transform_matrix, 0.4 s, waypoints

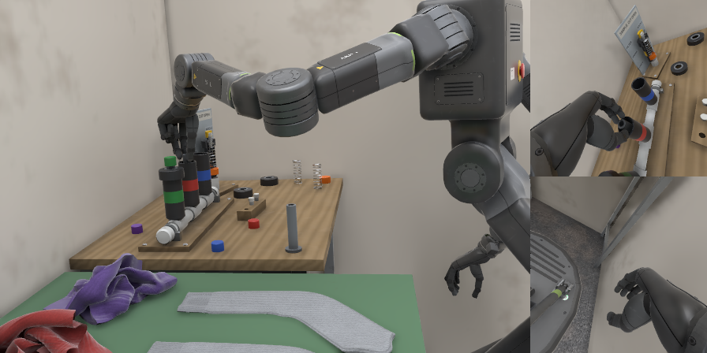R 59 -280 477, 0 0 -100, 100 0 0, 40, tips 15 20 124, 21 74 126, 4 75 125, -12 75 122, -28 77 109. L 562 306 970, 4 -1 -100, -89 45 -4, 20, tips 16 -30 125, 24 -67 126, 7 -63 125, -10 -43 56, -22 -41 51. Base. Camera -281 1353 1180, 51 -84 -20, -86 -51 -6
right matrix: 0.000 1.000 0.003 0.059 1.000 0.000 0.001 -0.280 0.001 0.003 -1.000 0.477; gripper: 0.040; thumb: 0.015 0.020 0.124; index: 0.021 0.074 0.126; middle: 0.004 0.075 0.125; ring: -0.012 0.075 0.122; little: -0.028 0.077 0.109
left matrix: -0.448 -0.893 0.044 0.562 -0.894 0.448 -0.009 0.306 -0.011 -0.043 -0.999 0.970; gripper: 0.020; thumb: 0.016 -0.030 0.125; index: 0.024 -0.067 0.126; middle: 0.007 -0.063 0.125; ring: -0.010 -0.043 0.056; little: -0.022 -0.041 0.051
base: 0.000 0.000 0.000

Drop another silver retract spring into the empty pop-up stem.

right matrix: 0.000 1.000 0.003 0.059 1.000 0.000 0.002 -0.280 0.002 0.003 -1.000 0.477; index: 0.021 0.075 0.126
left matrix: -0.444 -0.895 0.038 0.558 -0.896 0.444 -0.009 0.293 -0.009 -0.038 -0.999 0.991; gripper: 0.039; thumb: 0.016 -0.020 0.125; index: 0.024 -0.074 0.126; middle: 0.007 -0.073 0.125; ring: -0.010 -0.041 0.061; little: -0.022 -0.040 0.057
